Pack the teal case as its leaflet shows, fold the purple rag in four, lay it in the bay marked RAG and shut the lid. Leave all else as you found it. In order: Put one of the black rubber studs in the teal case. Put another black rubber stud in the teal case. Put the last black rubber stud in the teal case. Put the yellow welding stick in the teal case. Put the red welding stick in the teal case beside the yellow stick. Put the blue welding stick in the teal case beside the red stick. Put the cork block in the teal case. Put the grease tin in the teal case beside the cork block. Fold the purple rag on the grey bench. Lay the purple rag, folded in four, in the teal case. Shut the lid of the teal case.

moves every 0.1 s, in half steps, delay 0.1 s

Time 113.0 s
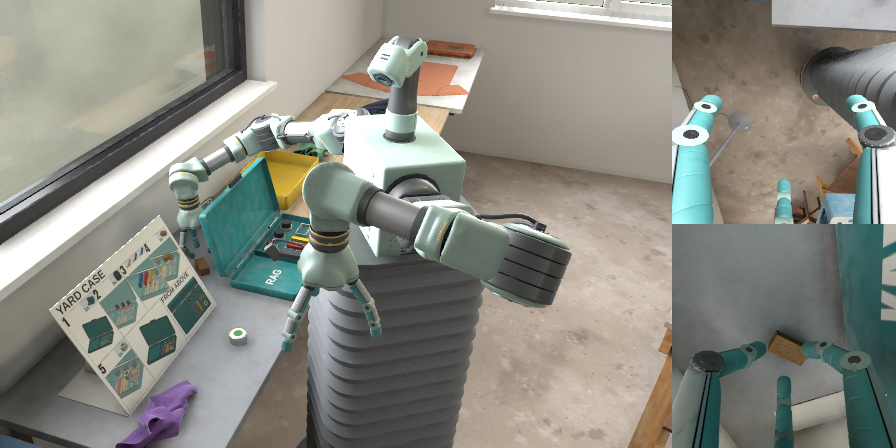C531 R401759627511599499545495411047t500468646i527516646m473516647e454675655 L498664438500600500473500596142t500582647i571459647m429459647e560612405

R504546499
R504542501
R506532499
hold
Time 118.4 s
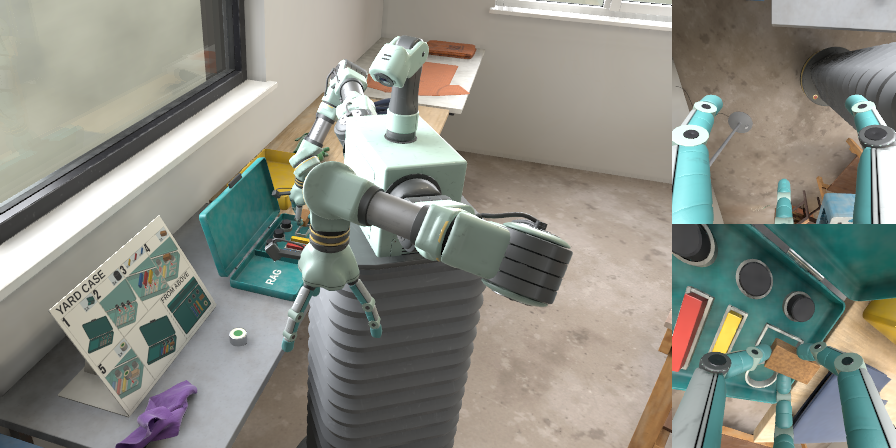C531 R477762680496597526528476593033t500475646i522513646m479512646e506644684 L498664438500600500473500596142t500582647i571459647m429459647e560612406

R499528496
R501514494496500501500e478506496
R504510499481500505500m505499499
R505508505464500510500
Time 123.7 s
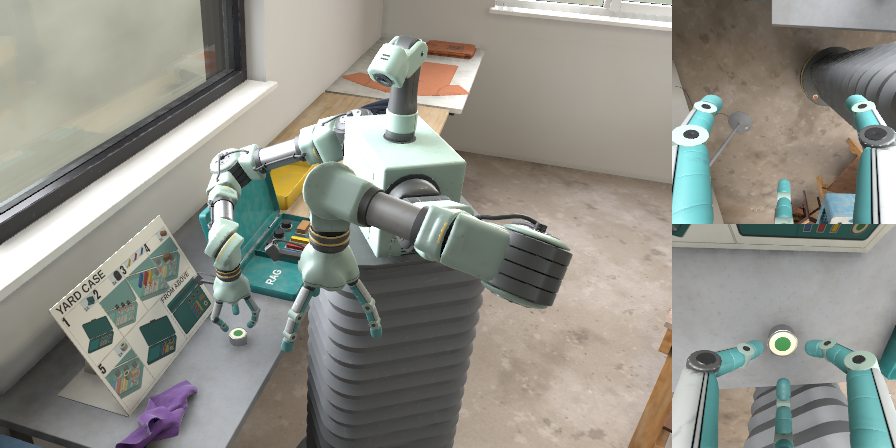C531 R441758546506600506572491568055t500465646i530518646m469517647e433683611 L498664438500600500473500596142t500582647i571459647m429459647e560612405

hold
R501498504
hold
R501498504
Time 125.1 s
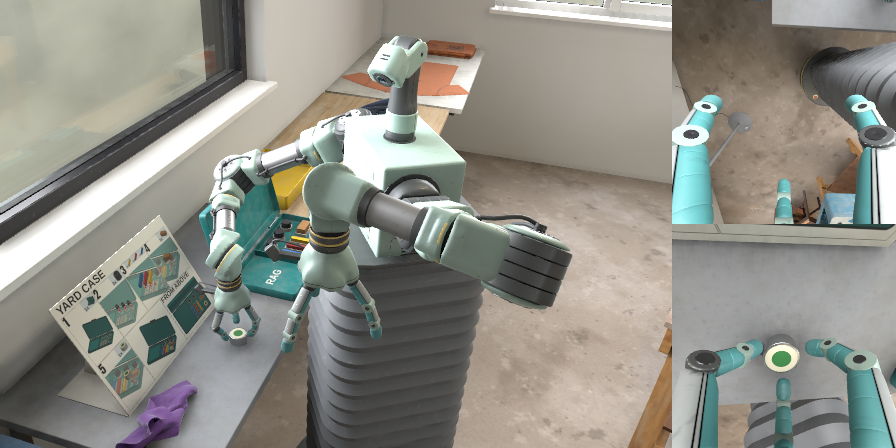C531 R441767547506600506572491568056t500464646i531518646m469517647e435688611 L498665438500600500473500596142t500582647i571459647m429459647e560612405

R502502502
hold
hold
Rt500504500i497498500m505498499
Ri496498500
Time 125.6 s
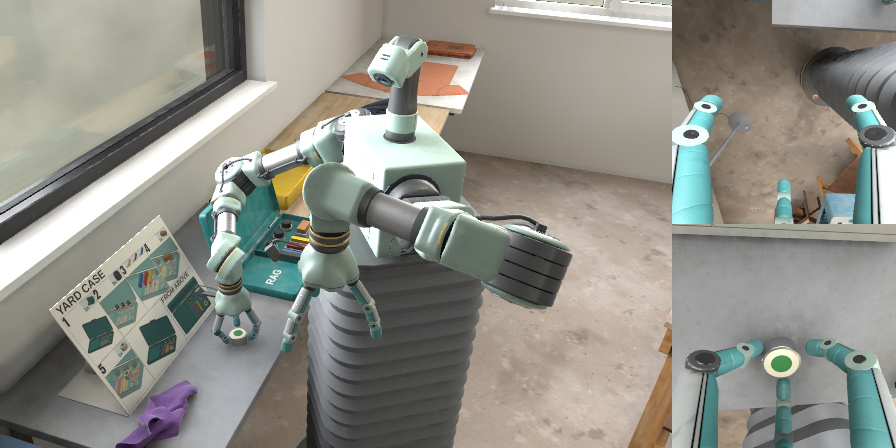C531 R441769547506600506572491568055t500464646i531518646m469517647e436689611 L498665438500600500473500596142t500582647i571459647m429459647e560612405

Rt500504501m505498500
Rt500504500i496498500m504498500
Rt500505500m504498500
Rt500501500i497498501m499500500
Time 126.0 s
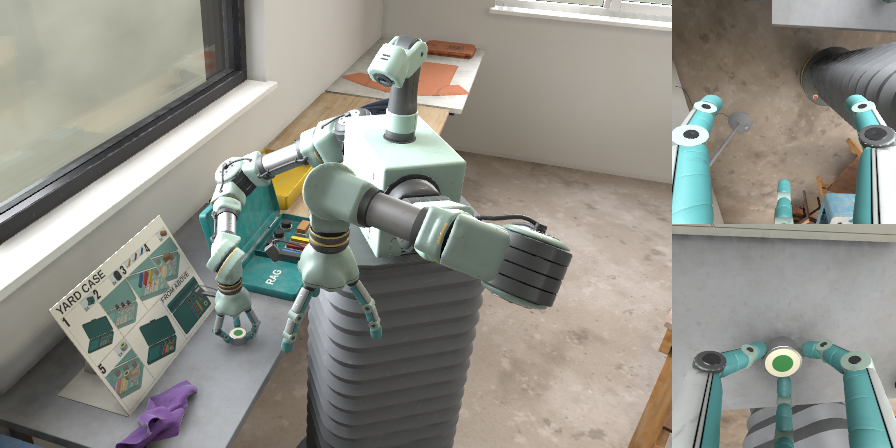C531 R441769547506600506572491568045t500469647i526515646m474515647e436689611 L498665438500600500473500596142t500582647i571459647m429459647e560612405

Rt500499500i497498501m499500500
Rt500503499i498498499m504497499
Rt500508498i493496497m509494497
Rt500512496i489494495m514492495
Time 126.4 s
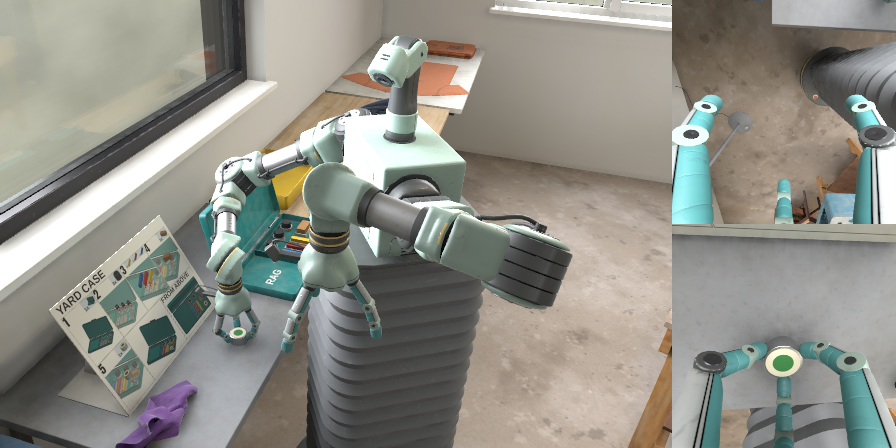C531 R441769547506600506572491568042t500471647i525514646m475514647e436689611 L498665438500600500473500596142t500582647i571459647m429459647e560612405

R502494502i488494495
R500478500
R500456502
R503432519500504500500i489493496
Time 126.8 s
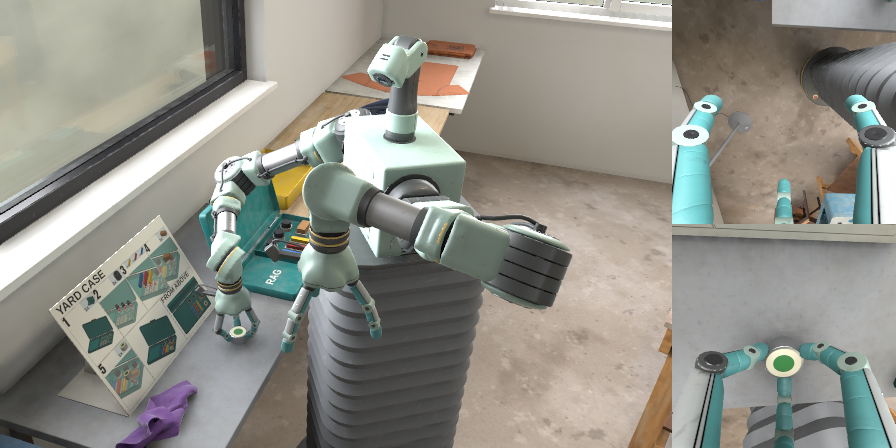C531 R441768547506600506572491568041t500472646i524514646m476515646e435689611 L498665438500600500473500596142t500582647i571459647m429459647e560612405

R513420543500510500500
R528432586500516498500
R542452621500522498500
R554474647500526498500
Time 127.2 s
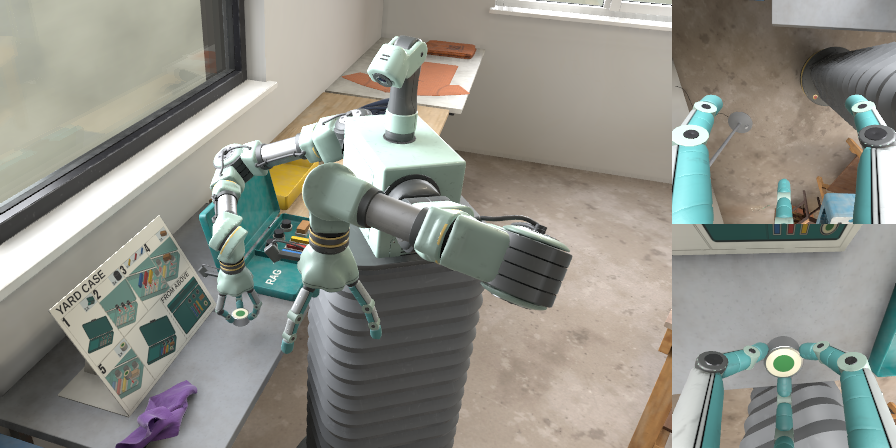C531 R443756555507600506576491564041t500472646i524514646m476515646e434683617 L498665437500600500473500596142t500582647i571459647m429459647e560612405

R559486654500530498500
R560494657500530498500
R558496656500530498500
R558498656500530498500
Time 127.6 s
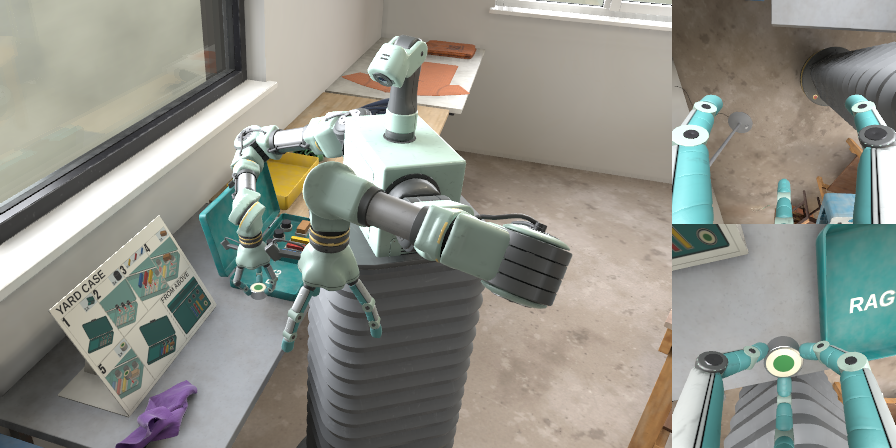C531 R453754579509600504586491551041t500472646i524514646m476515646e444679642 L498664438500600500473500596142t500582647i571459647m429459647e560612405

R561498655500530498500
R561496655502528498500
R563496655502528500500
R561494655502528500500
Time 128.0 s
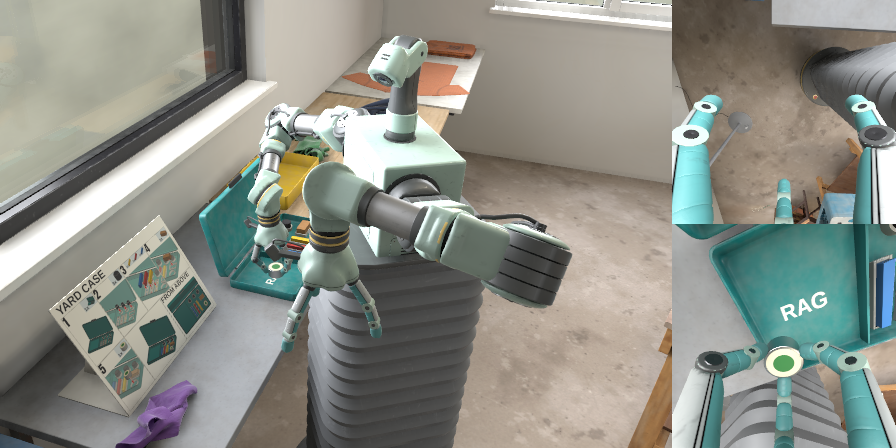C531 R463754608510599503593490534041t500472646i524514646m476515646e469667669 L498664438500600500473500596142t500582647i571459647m429459647e560612405

R563494655502530500500
R563492655500530500500
R563490655500528500500
R563488653500528500500e611394529
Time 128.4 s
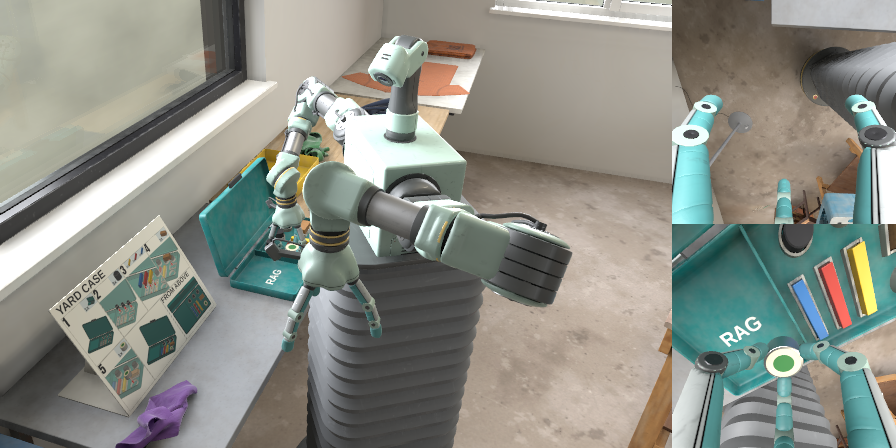C531 R474753633510599501598490518041t500472646i524514646m476515646e490649681 L498664438500600500473500596142t500582647i571459647m429459647e560612405

R563488653502528502500
R563490653502530502500
R563494653502528502500
R562500649500528502500
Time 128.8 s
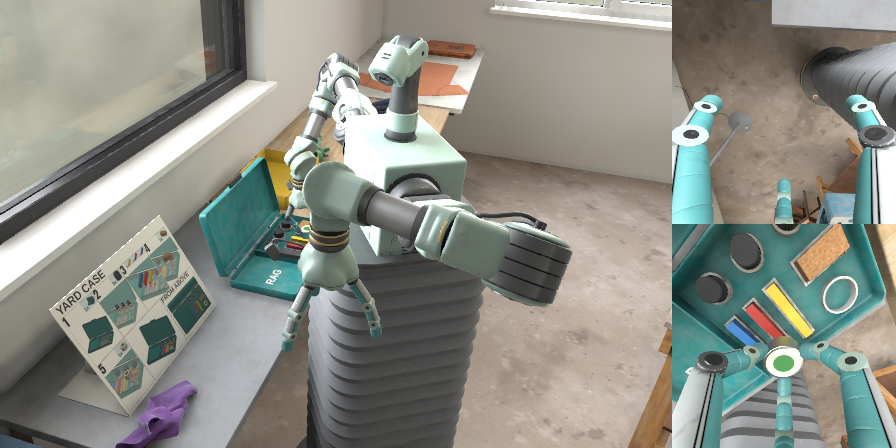C531 R483752655510600500599490504041t500472646i524514646m476515646e502637683 L498664438500600500473500596142t500582647i571459647m429459647e560611405

R557508638500526502500
R544520609502520502500
R530530574502514500500
R518526540
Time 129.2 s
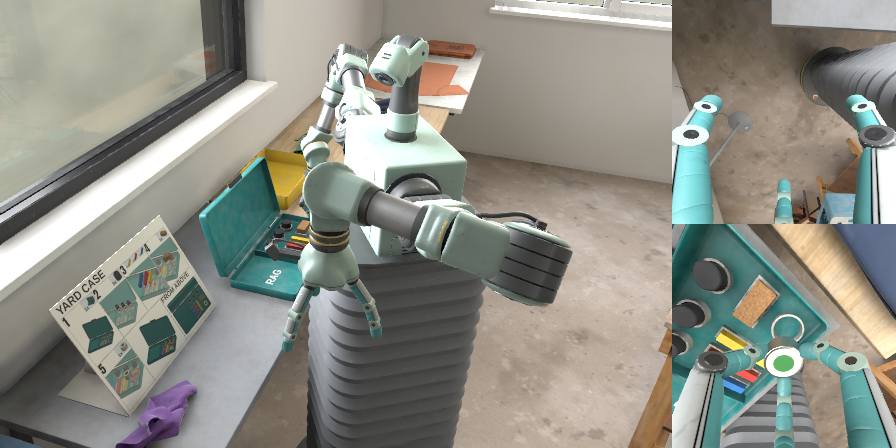C531 R491754676509600499599491490041t500472646i524514646m476515646e509629682 L498664438500600500473500596142t500582647i571459647m429459647e560611405

R509514516
hold
hold
hold
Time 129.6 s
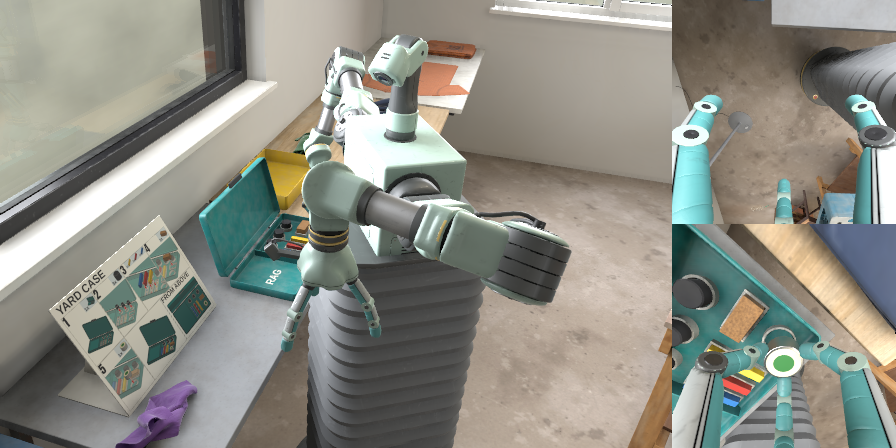C531 R493757680509600499599491488041t500472646i524514646m476515646e507631683 L498664438500600500473500596142t500582647i571459647m429459647e560611405

Ri490494496m513492494
hold
R501498496
hold
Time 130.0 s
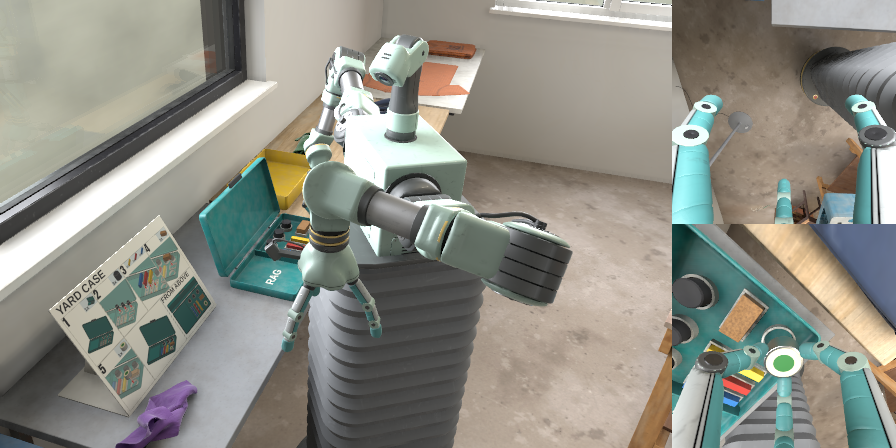C531 R493757679509600499599491488040t500472646i524514646m476515646e507631683 L498664438500600500473500596142t500582647i571459647m429459647e560611405

hold
hold
hold
R503516494499500504500
R502536490499500508500
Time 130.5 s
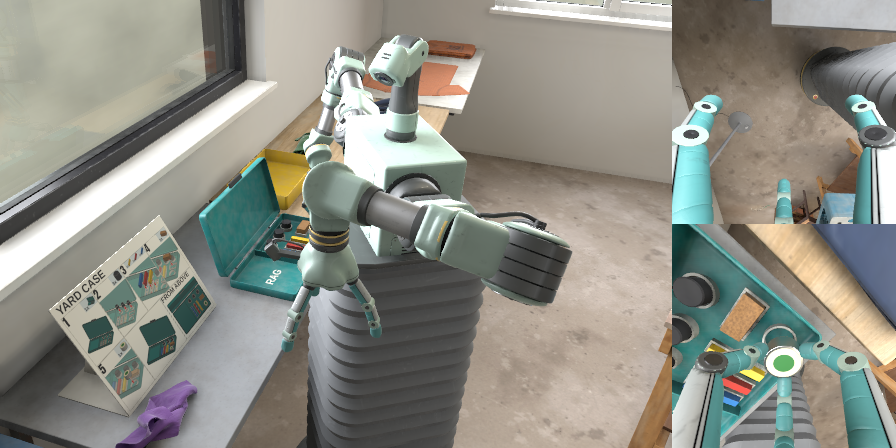C531 R493757679509600499599491488040t500472646i524514646m476515646e507631683 L498664438500600500473500596142t500582647i571459647m429459647e560611405

R502546488
R499544492
R501536496
R500530500
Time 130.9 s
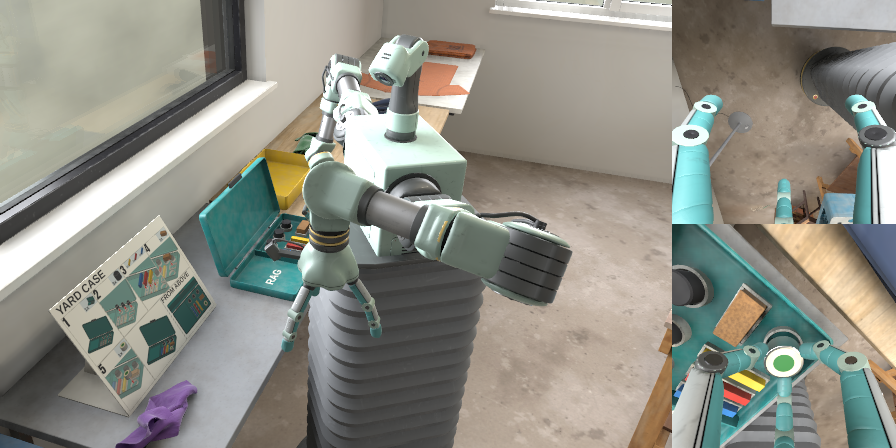C531 R492765677506600498599494488040t500472646i524514646m476515646e504638683 L498664438500600500473500596142t500582647i571459647m429459647e560611405

R502520500
hold
hold
hold
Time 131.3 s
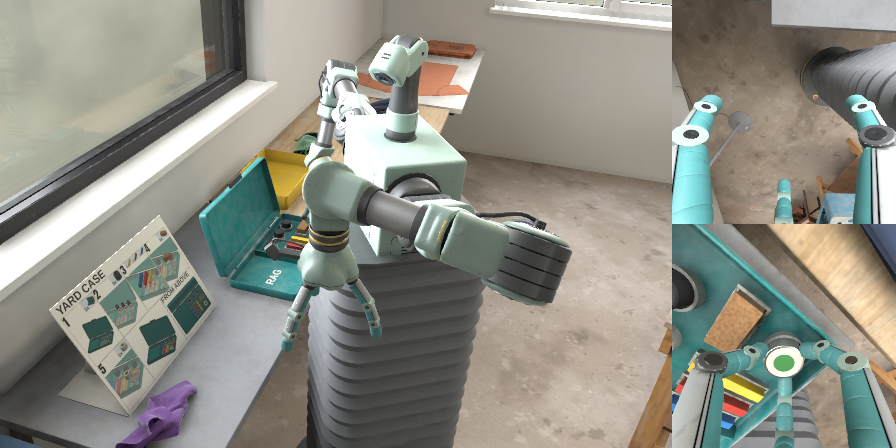C531 R493768678506600499599494488040t500472646i525514646m477515646e502640683 L498664438500600500473500596142t500582647i571459647m429459647e560611405

hold
L502500498
L501502494502496502500
L500504490504494503500
L497508483505488505500
L496514477509486506500e514532492
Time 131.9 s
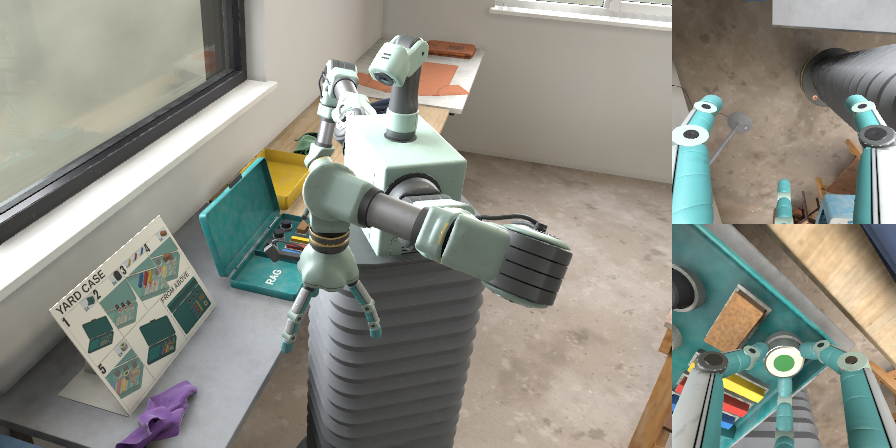C531 R492768678506600499599494488040t500472646i525514646m477515646e503640683 L498665437499600501472499596142t500582647i571459647m429459647e560613405

Rt501510496i488495496m511491495 L493520470511480506500e518540489
L490526466513478508500e516550489
L486532465515476509500e515562484
L482540462517474509500e511572484
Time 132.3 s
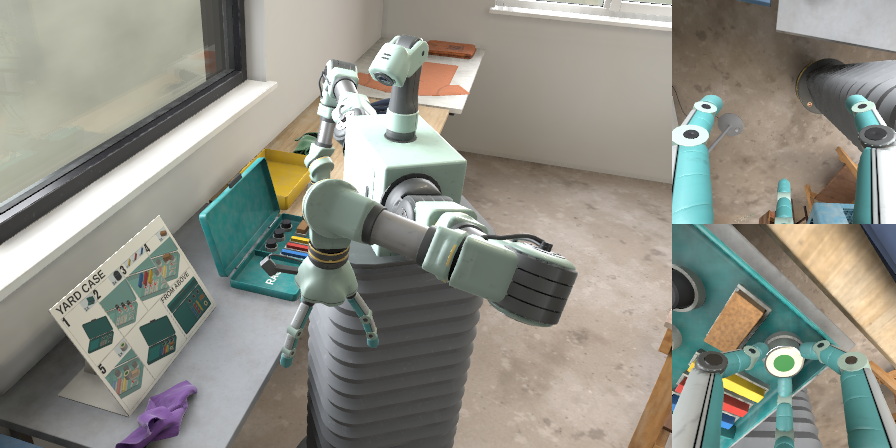C531 R493768678506600499599494488040t500472646i525514646m476515646e503640683 L496668433496600506463493593142t500582647i571459647m429459647e563619403

L478548464519474507500
L472556465519472505500
L465566470520474503500e485590483
L458574474520476501500e476594486
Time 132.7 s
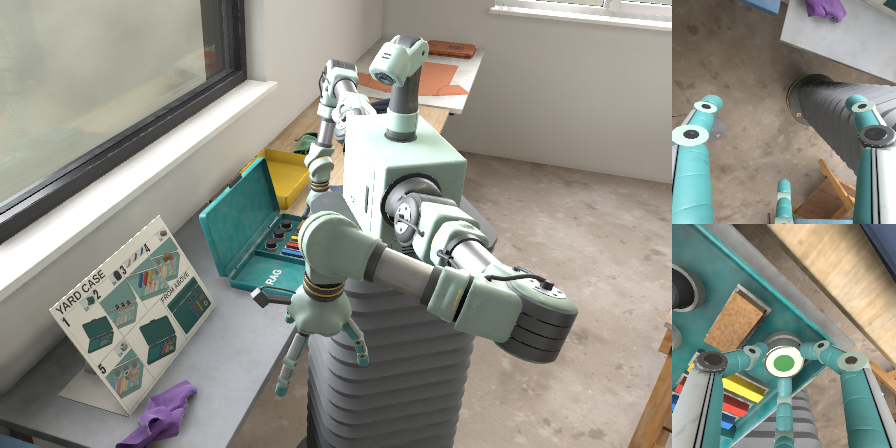C531 R493768678506600499599494488040t500472646i524514646m476515646e502640683 L491677427489598517448480583142t500582647i571459647m429459647e564635400

L450580483520478501500
Re500500498 L443582492518480499500e453598490
L433584503517484497500e441588492
L425584513513488494500e428570496
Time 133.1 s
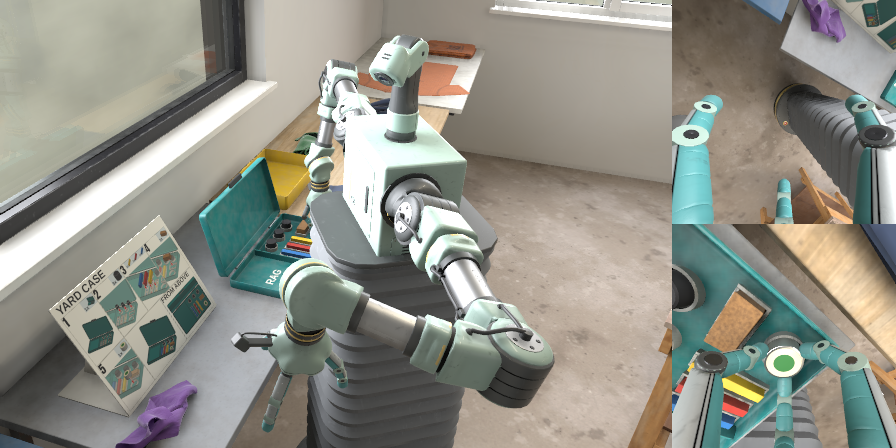C531 R492768678506600499599494488040t500472646i524514646m476515646e503640683 L483690425487595527439471573142t500582647i571459647m429459647e557652398

L419586525511492494500e413570499
L415582532505496493500e404566504
L412574538501498492500e395552508
L412566542495502491500e388540513
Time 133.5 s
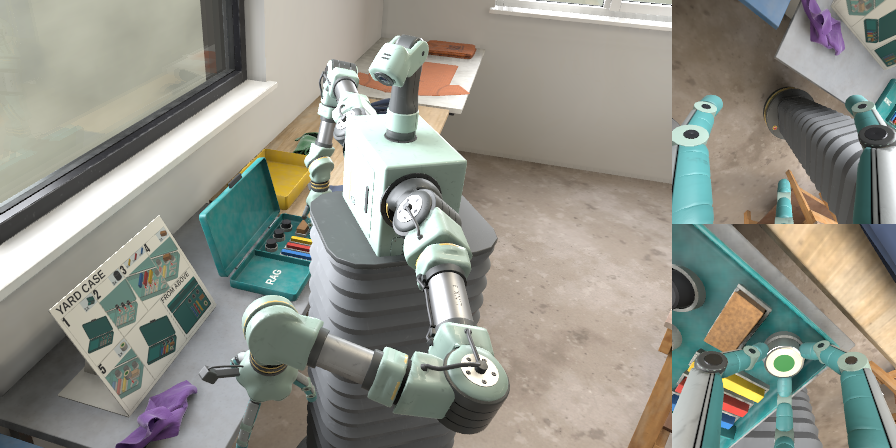C531 R492768678506600499599494488040t500472646i524514646m476515646e503641683 L469704429489594532434469569142t500582647i571459647m429459647e541663398

L415558544492504490500e385526517
L418550543487506492500e387516521
L422542539483506493500e390504524
L427532536481506495500e398496525
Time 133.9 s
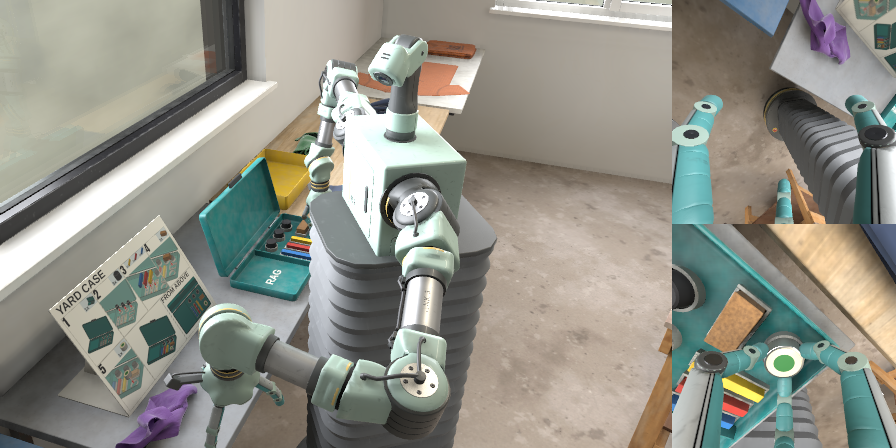C531 R492768678506600499599494488040t500472646i524514646m476515646e503641683 L457713435495596529434475571142t500582647i571459647m429459647e527666400

L432524531479506494500e404484526
L437518524476506496500e410478527
L444512517476506498500e420476527
L451506512476506498500e428472526
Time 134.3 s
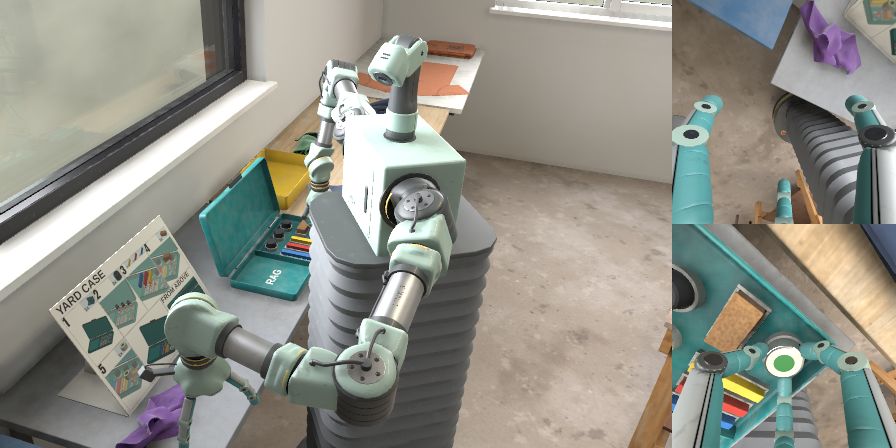C531 R492768678506600499599494488040t500472646i524514646m476515646e503640683 L443718440499599516436487576142t500582647i571459647m429459647e508663406

L460502507480506501500e439472524
L467498504482504501500e452474520
L473498501486502502500e460478518
L482496501488502500500e469484515
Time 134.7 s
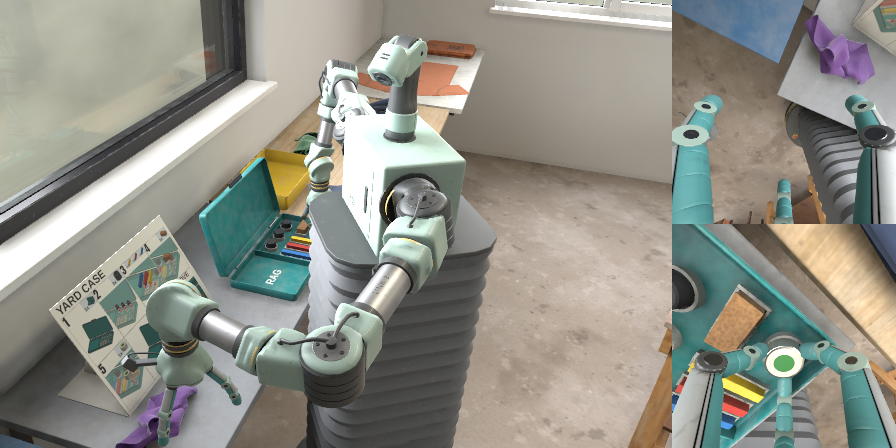C531 R492768678506600499599494488040t500472646i524514646m476515646e503640683 L436719442500600504438497579142t500582647i571459647m429459647e499659409

L490498498
hold
hold
L502498498
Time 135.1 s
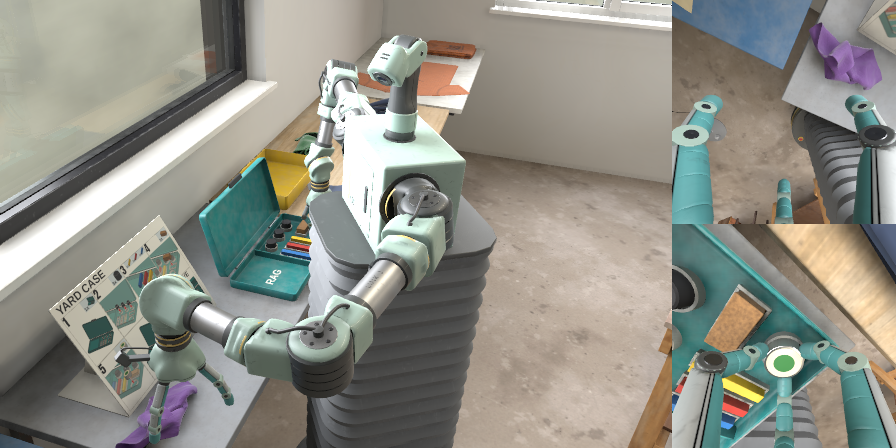C531 R492768678506600499599494488040t500472646i524514646m476515646e503640683 L434719441500600500439500579142t500582647i571459647m429459647e497658410

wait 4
L504496499
L505496497
hold
hold
hold
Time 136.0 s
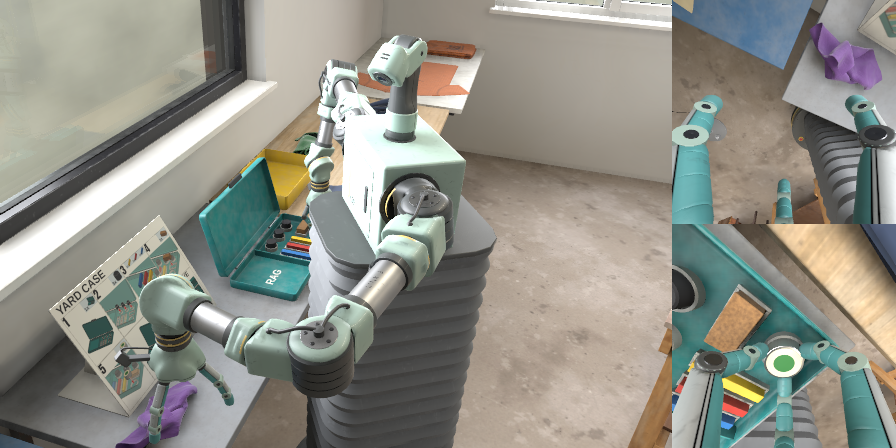C531 R492768678506600499599494488040t500472646i524514646m476515646e503640683 L434719441500600500439500579142t500582647i571459647m429459647e497658410

Rt501507498i492496498m508494497 L488506510t500495500i496503500m504503500
Rt500502499i498499499m502498499 L470518523t500488500i489506500m511506500
Rt500499500i501500500m499500500 L440534544t500488500i490506500m510506500
R502494498t500498500i502501500m498501500 L416548561t500491500i491505500m509505500
R502478498t500497500i502502500m498501500 L400556574500500502500t500494500i491505500m509505500
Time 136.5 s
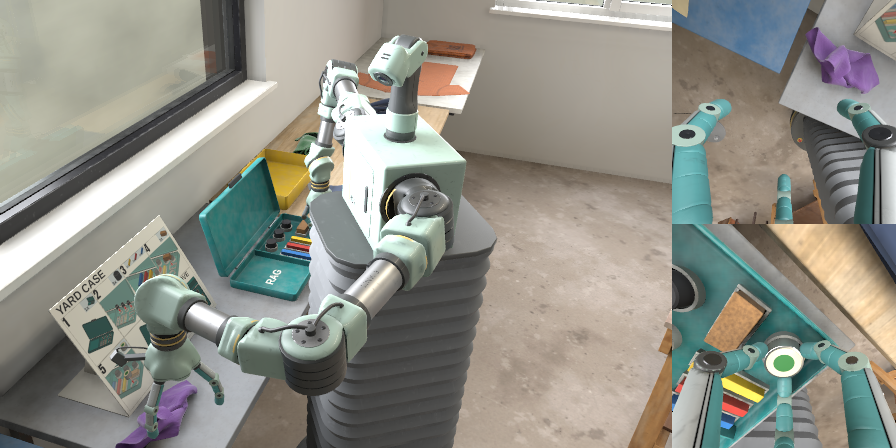C531 R492768678506600499599494488044t500470646i526515646m475515646e503640683 L428722446501600500439500579123t500570647i560465647m440465647e489661416

R501458496m498501500 L397558578t500495500i490506500m510506500
R495438481500498500500t500499500 L413550566t500495500i491505500m510505500
R485430459500494500500t500499500i501500500 L437538548t500493500i490506500m510505500
R465440421498488500500m498500500 L465520526t500492500i490506500m510506500
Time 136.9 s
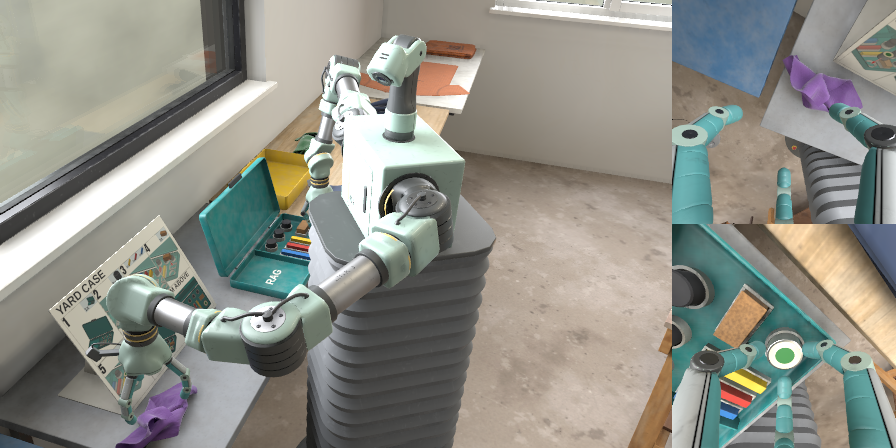C531 R492763677506600499599494488048t500468646i527516646m473516646e506636683 L413731457501600500439500579104t500564647i551471647m450471647e478665427

R450458388498484500500t500499500i501500500 Lt500492500i490506500m510506500
R438480365498480500500 Lt500492500i490506500m510506500
R433494357498478500500 Lt500492500i490506500m510506500
R429502356498478502500i501500500 Lt500492500i489506500m511506500
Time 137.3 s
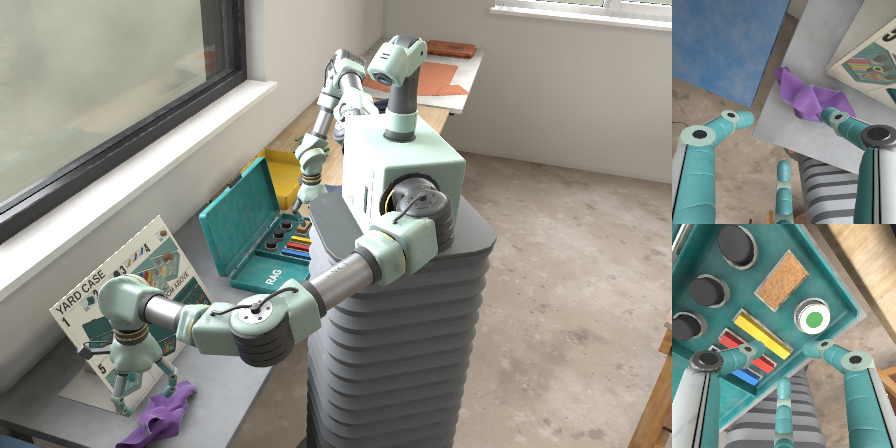C531 R483755659507600498600493498050t500467646i528516646m471516646e504637683 L409734460500600500439500579076t500552647i537479647m463478647e474666433

R431506356498478502500 Lt500489500i489506500m511506500
R431506356498480502500 Lt500488500i489506500m511506500
R433508357498480500500 Lt500488500i495503500m505503500
R436506355498480500500 Lt500487500i496503500m504503500
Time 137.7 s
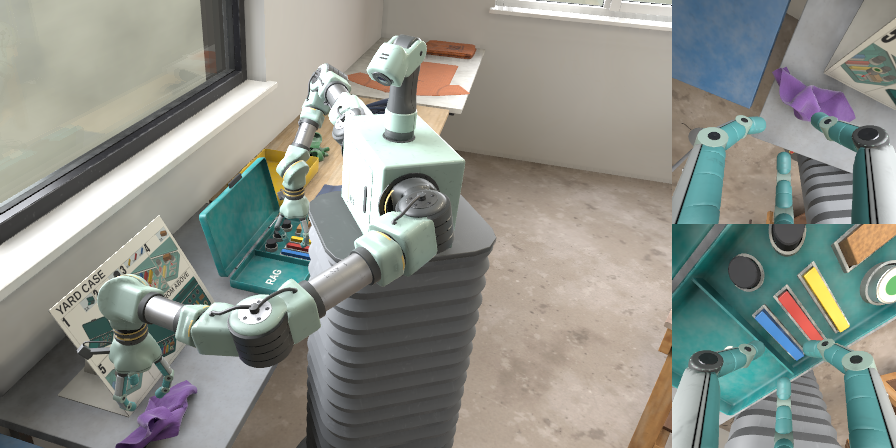C531 R471757636507600498599494510051t500467646i529516646m471516646e489650681 L409734460500600500439500579048t500539647i525486647m476485647e474666432

R436506355498478502500 Lt500493499i498501499m502502499
R436504353498478502500e376588428 Lt500493497i488507495m512507495
R436504355498478502500e373578413 Lt500496500i499500500m501500500
R436502355498478502500 Lt500493498i492504497m508504497
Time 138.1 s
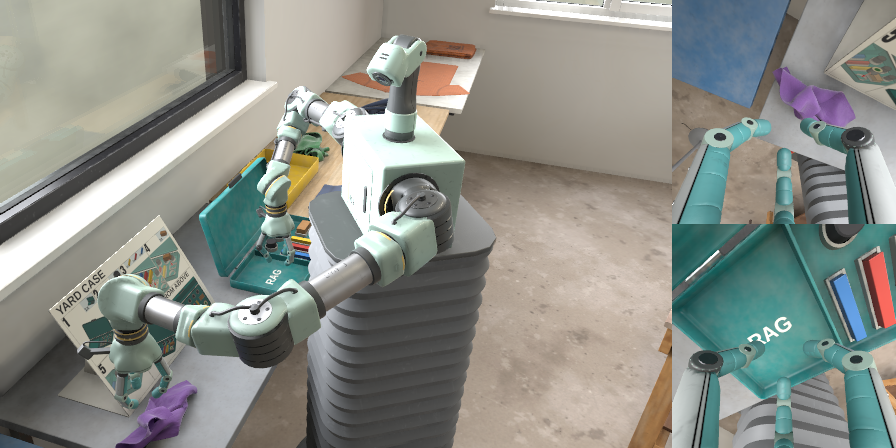C531 R460758612507600497597494522051t500467646i529516646m471516646e470665670 L409734460500600500439500579029t500528645i518490645m483490645e474666432

R436500355500478502500 Lt500484494i483510491m516510491
R436498353500478502500 Lt500499500i501500500m499500500
R436496353499478504500 Lt500505503i510495504m490494504
R438494353499478504500 Li513492506m487492506
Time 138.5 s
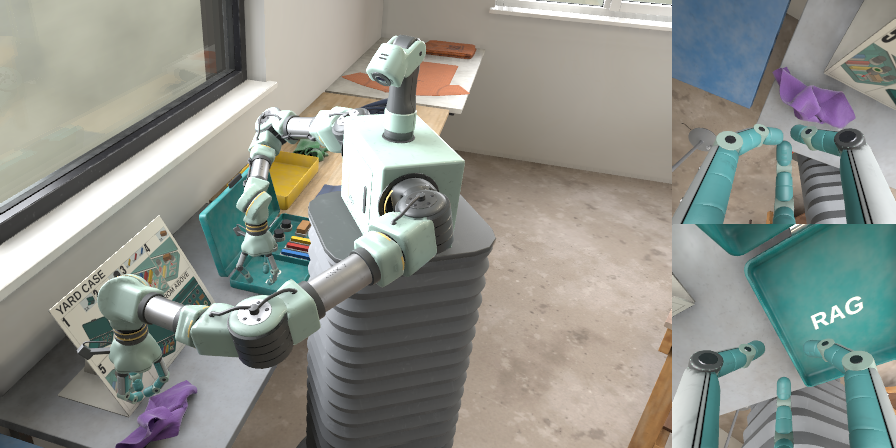C531 R451759592506600498594495533051t500467646i529516646m471516646e455673657 L409734460500600500439500579008t500517642i508495641m491495641e474666432

R440494354499478504500
R440492354500478502500
R440490354499480504500
R440488354499480504500e438500353
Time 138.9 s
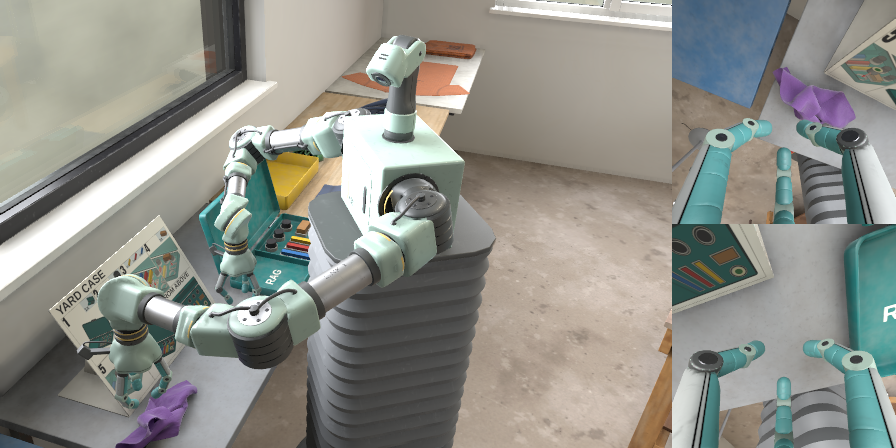C531 R440758568505600498590496544051t500467646i529516646m471516646e440678636 L409734460500600500439500579033t500525646i521488647m479488646e474666432

R440486354499480504500
R440486354499478504500
R442488354499478504500
R442490354499478504500
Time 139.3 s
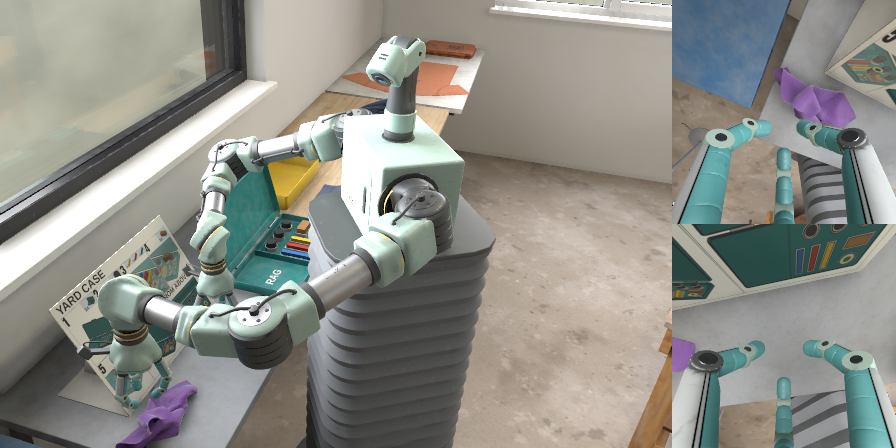C531 R429757544504600499584497555051t500467646i529516646m471516646e431678612 L409734460500600500439500579033t500525647i521488647m479488647e474666432

R442492354499478504500
R443498358499478504500
R449506369499480506500
R461516398499486504500
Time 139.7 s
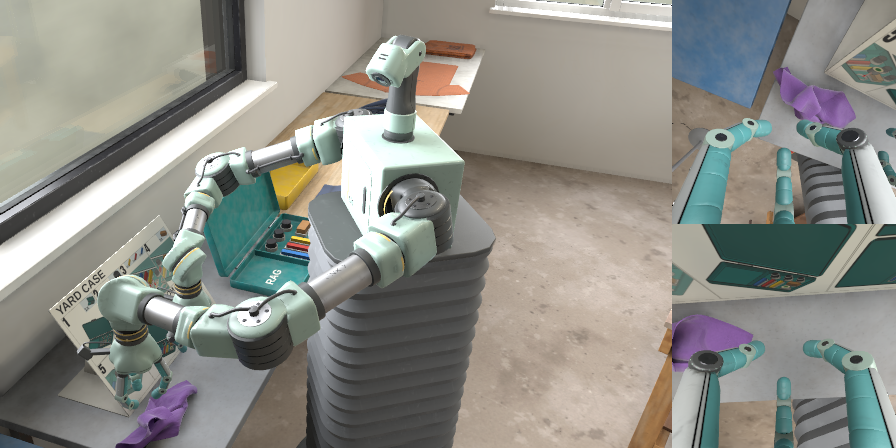C531 R418756517502600500575499566051t500467646i529516646m471516646e429677581 L409734460500600500439500579033t500525647i521488647m479488647e474666432

R473524430499490504500
R486520465
hold
R500502500
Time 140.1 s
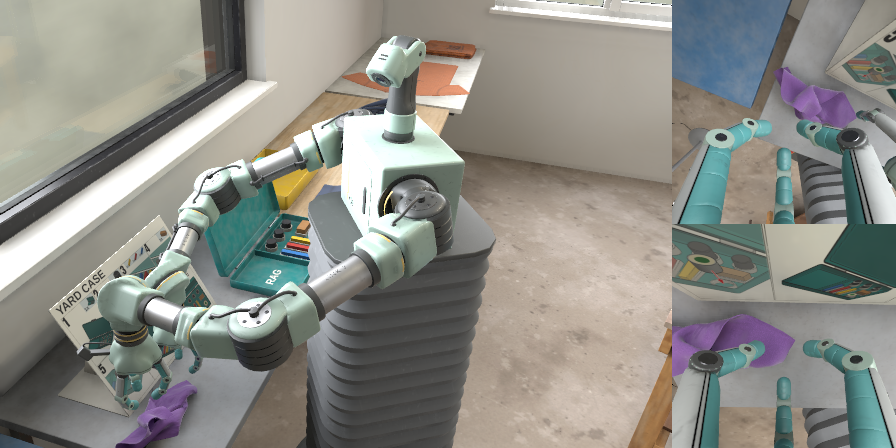C531 R413760505501600500571499570051t500467646i529516646m471516646e432678569 L409734460500600500439500579033t500525647i521488647m479488647e474666432

hold
hold
hold
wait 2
R503496507 L501496504
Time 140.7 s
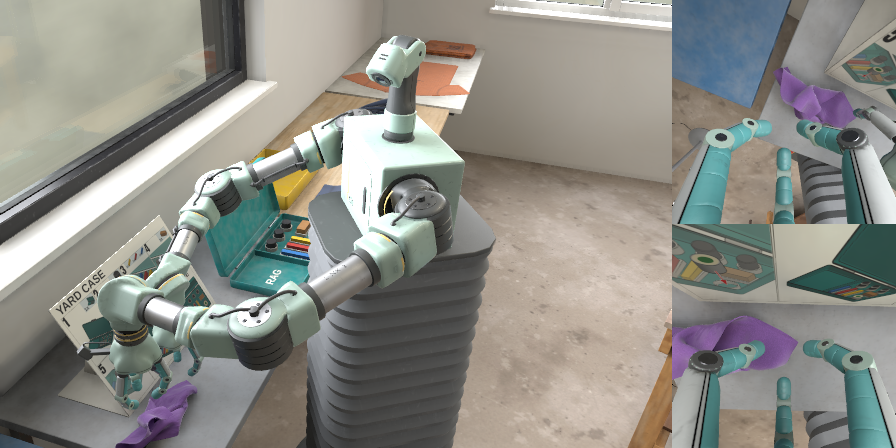C531 R413760505500600500571500570051t500467646i529516646m471516646e432678569 L409734460500600500439500579033t500525647i521488647m479488647e474666432

hold
hold
hold
hold
R500512502t500504500i497498500m503498500
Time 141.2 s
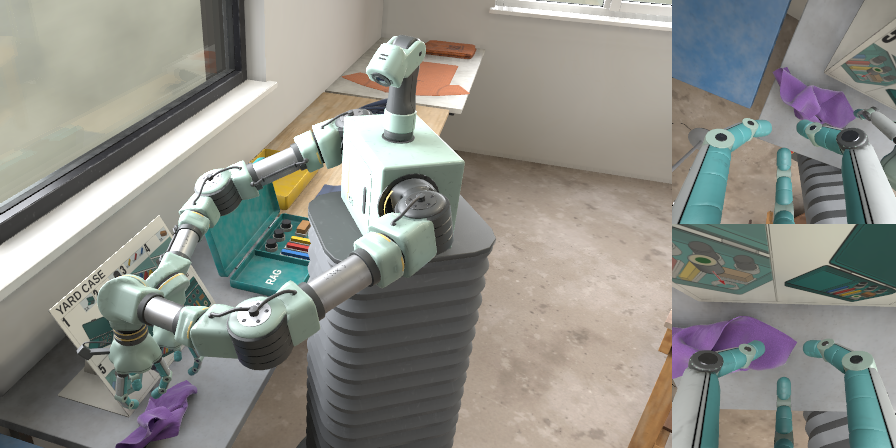C531 R413760505500600500571500570051t500467646i529516646m471516646e432678570 L409734460500600500439500579033t500525647i521488647m479488647e474666432

R500526502500498500500i496498500m504498500
R500546502t500504500i496498500
R498554502t500504500i496498500m504498500
R498554502500498502500t500501500m502499500
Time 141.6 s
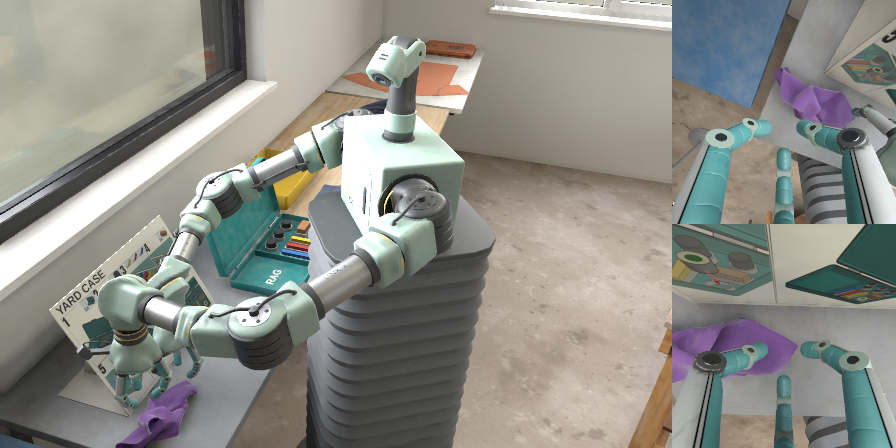C531 R413764505500600500571500571043t500471646i526515646m474515646e433681569 L409734460500600500439500579033t500525647i521488647m479488647e474666432

R500546502t500505499i494496498m506496498
R502528502t500501500i499499500m501499500
Rt500505499i495497499m505497499
Rt500501500i499500500m500500501
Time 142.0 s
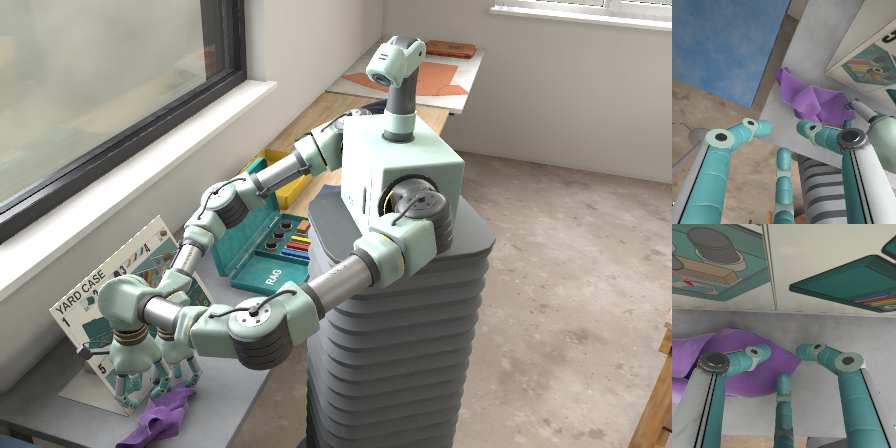C531 R412772505500600500570500571033t500475646i521512646m479512645e436686566 L409734460500600500439500579033t500525647i521488647m479488647e474666432

R501498504500500500500t500504499i495497498m505497498
Rt500506498i493496497m507496497
Rt500503499i496498499m504498499
R504496503i499500500m501500500
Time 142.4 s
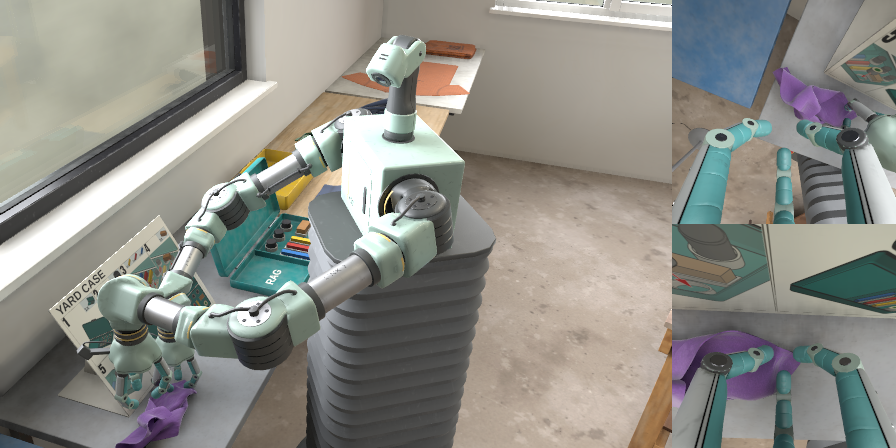C531 R412773505500600500570500571021t500480644i515509644m484509644e436686566 L409734460500600500439500579033t500525647i521488647m479488647e474666432

Rt500498501i502501502m498502502
R504498503i503502502m497502502
R502500502t500498501
R502502502t500499501
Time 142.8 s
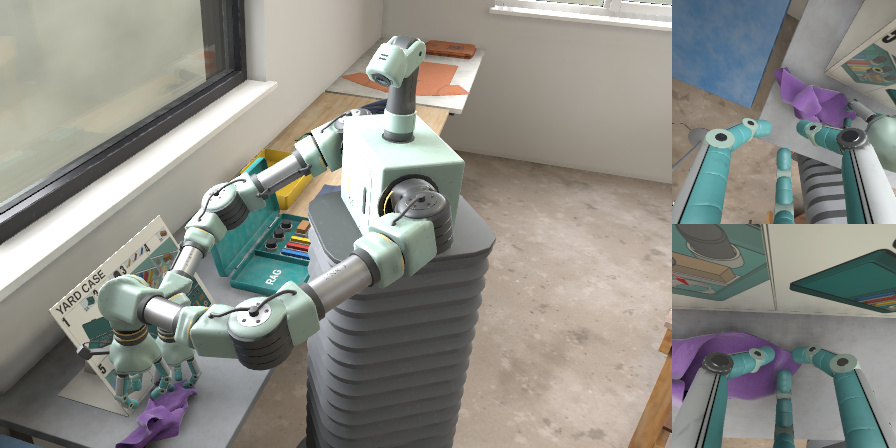C531 R412773505500600500570500571024t500479645i516510645m483510645e436686566 L409734460500600500439500579033t500525647i521488647m479488647e474666432

Rm498501501
hold
hold
Rt500504499i494496498m505497498
Rt500513494i483490490m516490491
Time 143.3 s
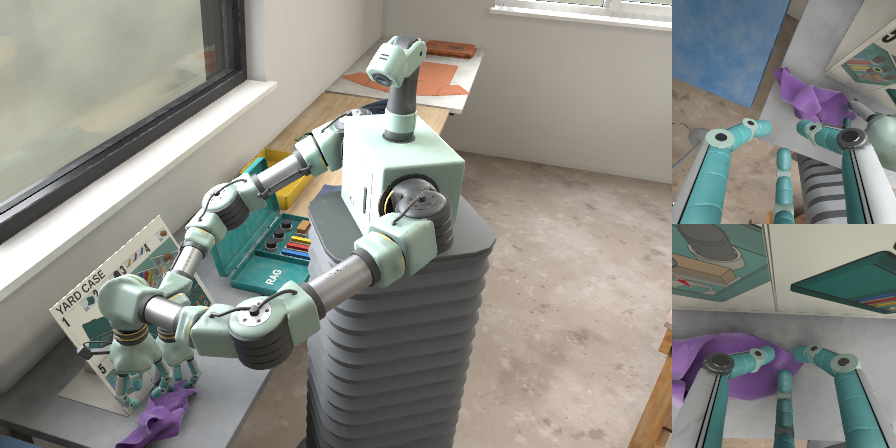C531 R412773505500600500570500571025t500480645i518510646m483511645e437686566 L409734460500600500439500579033t500525647i521488647m479488647e474666432

Rt500522489i473484481m527484482
Rt500522488i474485480m526485481
R503488505i480489485m519488485
R507470505i480488485m520488485
